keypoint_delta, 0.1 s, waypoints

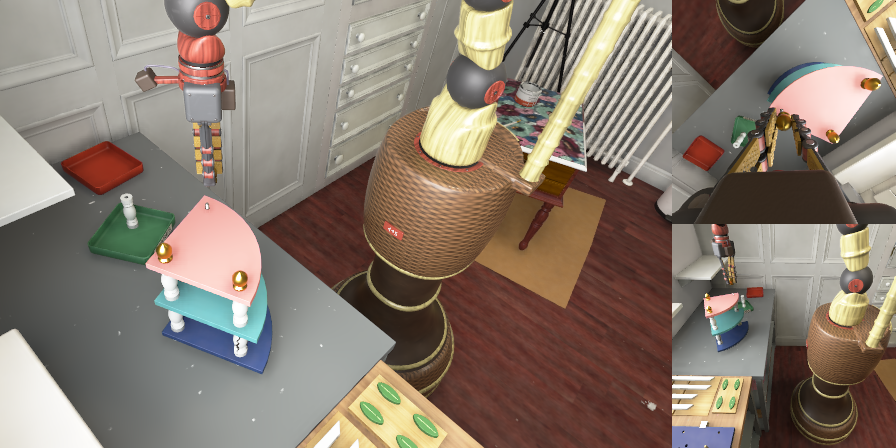R -149 528 637, 1 100 -1, 18 -1 -98, 22. Base. Camera 1628, 10 70 71, 99 -14 0

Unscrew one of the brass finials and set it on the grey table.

R551491472515499479487500524 B500500500
